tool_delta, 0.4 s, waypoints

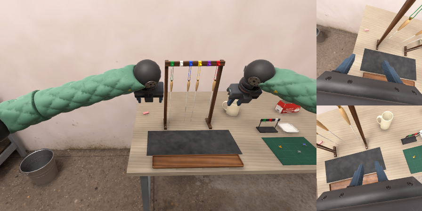R 339 379 612, 3 87 50, 100 -2 -1, 32. L -37 361 609, -1 81 58, 100 0 2, 80. Camera 665, 0 54 84, 100 0 0

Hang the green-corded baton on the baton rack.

done
